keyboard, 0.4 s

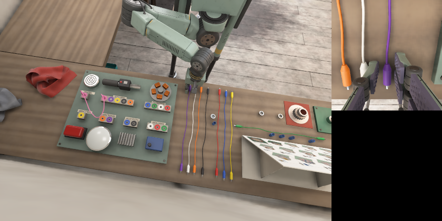R 157 754 404, 0 100 3, -99 0 15, 22. Base. Camera 772, 4 94 35, 100 -4 0

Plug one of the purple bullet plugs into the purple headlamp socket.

> r2 x13
